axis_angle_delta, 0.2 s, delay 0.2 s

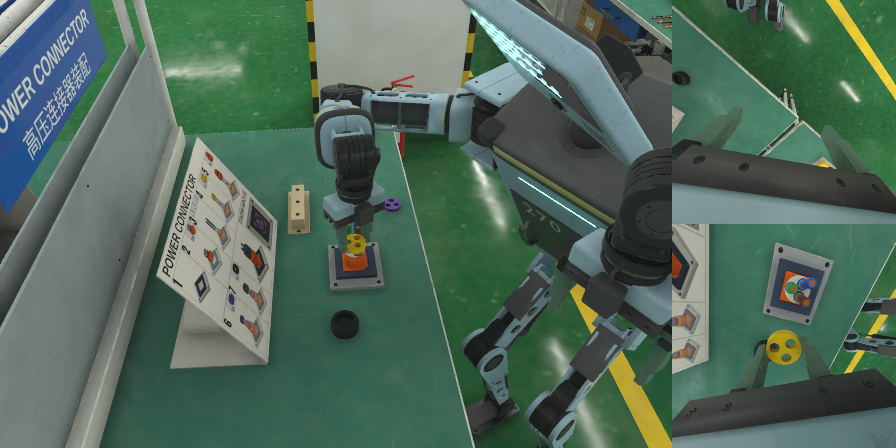R 442 -236 154, 1 0 -100, -100 4 -1, 44. L 431 257 374, 0 0 -100, 0 100 0, 110. Base. Camera 882 422 898, -39 -64 -66, -84 54 -3

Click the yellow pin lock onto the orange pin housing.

right position: -3.8 -2.3 0.7; rotation: 0.21 0.72 -0.66 0.7; gripper: 3.4
left position: 0.0 0.0 0.0
base: 0.0 0.0 0.0
